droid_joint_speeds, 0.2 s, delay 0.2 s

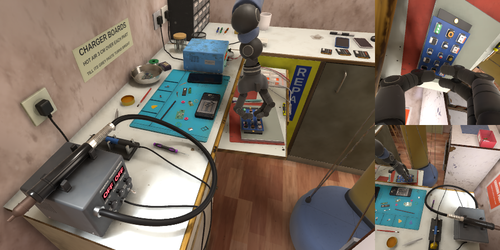R joints 72 67 -110 118 -50 -8 -38, 505 -335 817, -6 28 -96, -99 13 10, 7, tips 0 -16 158, 15 15 160, -15 13 160. Torso joints 853. Base. Camera 943 229 1382, -21 -72 -66, -95 31 -4

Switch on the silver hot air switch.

[0.00, 0.00, 0.00, 0.00, 0.00, 0.00, 0.00, 0.95, 0.000, 0.000, 0.000, 0.000, 0.000, 0.000, 0.000, 0.000, 0.000, 0.000, 0.000, 0.000, 0.00]
